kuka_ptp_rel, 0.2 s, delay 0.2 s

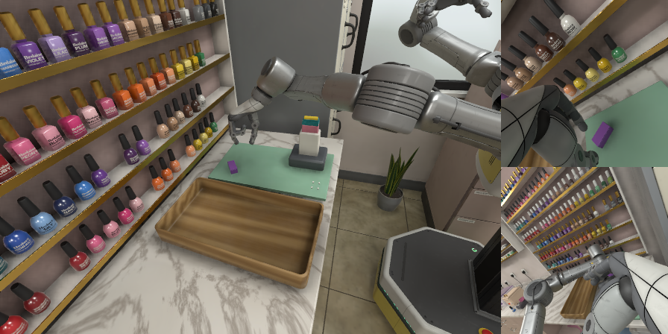R joints 94 56 -16 123 -86 75 -63, 332 14 437, -17 90 -40, 98 18 -1, 104, tips 9 -10 133, 25 112 135, 7 113 135, -11 113 131. L joints 106 52 -103 82 75 -72 77, 809 281 123, -4 14 -99, -91 -41 -2, 20, tips 14 -25 134, 16 -76 136, 7 -47 80, -11 -43 71. Torso joints 502. Base. Camera 411 856 534, 44 -67 -60, -86 -50 -9

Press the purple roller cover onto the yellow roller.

R: PTP_REL {A1 0.12, A2 0.00, A3 -0.01, A4 0.06, A5 0.00, A6 0.03, A7 0.12}
L: PTP_REL {A1 -2.03, A2 -4.76, A3 -0.23, A4 -9.47, A5 1.37, A6 -2.66, A7 0.40}
L: GRIP(20.3)
